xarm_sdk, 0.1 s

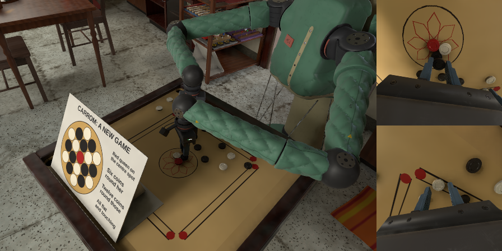R 684 36 26, 0 0 -100, -91 42 0, 42. L 796 231 41, -1 -1 -100, -6 -100 1, 30. Base. Camera 1083 918 819, -30 -69 -66, -92 38 2
right.set_servo_cartesian([683.8, 36.5, 26.2, 179.9, -0.1, -115.0])
right.set_gripper_position(322)
left.set_servo_cartesian([796.3, 231.0, 41.1, 179.5, 0.3, -3.3])
left.set_gripper_position(229)
base.move(0.0, 0.0, 0.0)

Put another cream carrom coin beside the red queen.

right.set_servo_cartesian([683.8, 36.5, 26.1, 179.8, -0.2, -115.0])
left.set_servo_cartesian([840.9, 229.6, 35.1, 180.1, 0.0, -5.3])
left.set_gripper_position(175)
base.move(0.0, 0.1, 0.0)
